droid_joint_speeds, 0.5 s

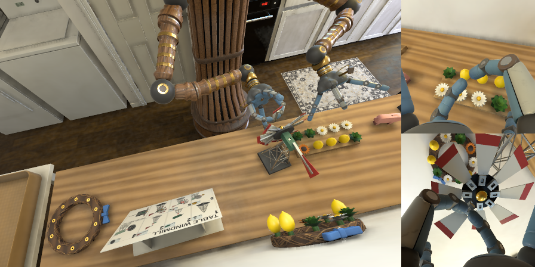R joints 27 69 -113 125 -29 -96 11, 688 45 1064, 99 12 -3, -12 99 8, 7, tips 0 -14 163, 139 0 162, 0 13 163, -140 0 162. L joints 85 68 -111 135 -6 -70 -145, 686 394 1009, 90 22 -39, 43 -62 65, 13, tips 0 16 163, 146 0 158, 0 -16 163, -146 0 158. Torso joints 334. Base. Camera 1043 -287 1754, -47 2 -88, 20 97 -9

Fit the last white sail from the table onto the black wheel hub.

[-0.05, 0.00, 0.06, -0.09, 0.02, 0.06, 0.03, 1.00, 0.000, 0.000, 0.000, 0.000, 0.000, 0.000, 0.000, 0.000, 0.000, 0.000, 0.000, 0.000, 0.00, 0.00, 0.00, 0.00, 0.00, 0.00, 0.00, 0.93, 0.000, 0.000, 0.000, 0.000, 0.000, 0.000, 0.000, 0.000, 0.000, 0.000, 0.000, 0.000, -0.001, 0.000, 0.000, 0.000]
